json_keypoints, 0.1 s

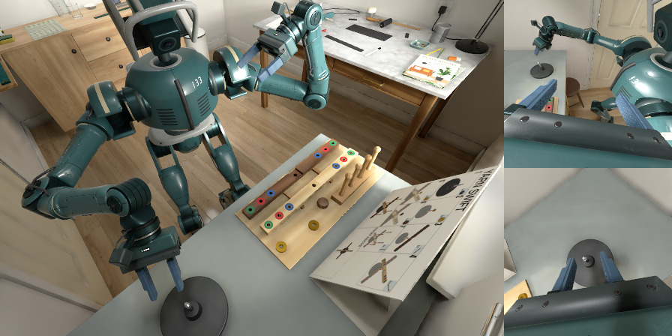R 627 -223 167, 61 -8 -79, -18 -98 -4, 44. L 272 182 366, 6 -89 -45, -99 -1 -13, 110. Base. Camera 849 -111 716, -58 27 -77, 48 88 -5
{"right": {"points": [553.4, -213.7, 261.1, 632.6, -191.8, 168.0, 621.1, -255.0, 165.5]}, "left": {"points": [264.0, 288.6, 420.2, 207.0, 181.3, 358.1, 336.0, 182.1, 374.3]}, "base": [0.0, 0.0, 0.000]}

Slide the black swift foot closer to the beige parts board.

{"right": {"points": [567.0, -198.4, 256.3, 641.9, -188.5, 157.7, 621.1, -249.3, 156.7]}, "base": [-0.1, -0.1, 0.000]}
